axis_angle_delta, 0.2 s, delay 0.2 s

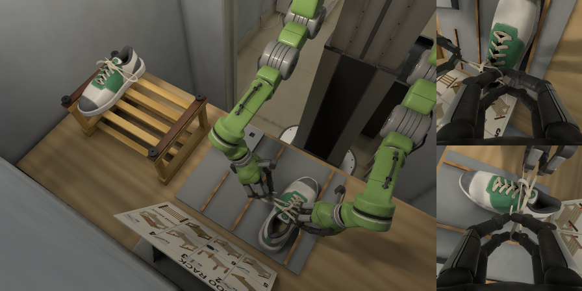R 534 -51 121, 1 55 -84, 95 27 19, 0, tips 18 -4 144, 18 10 144, -18 7 145, -18 -4 142. L 553 88 121, 6 -42 -91, -12 90 -42, 0, tips 18 1 142, 18 -10 145, -18 -8 144, -18 3 141. Base. Camera 880 50 1024, -39 -30 -87, -55 84 -4

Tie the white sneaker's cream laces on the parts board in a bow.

right position: 0.0 -0.1 0.0; rotation: -0.57 -0.60 0.56 0.1; gripper: 2.3; thumb: 0.0 -1.5 0.3; index: 0.0 1.0 0.3; middle: 0.0 -1.0 -0.5; ring: 0.0 0.6 -0.3
left position: 0.0 0.2 0.0; rotation: 0.67 0.74 0.06 0.1; thumb: 0.0 -0.3 -0.2; index: 0.0 1.3 -0.5; middle: 0.0 1.3 -0.6; ring: 0.0 -0.9 -0.5
base: 0.0 0.0 0.0
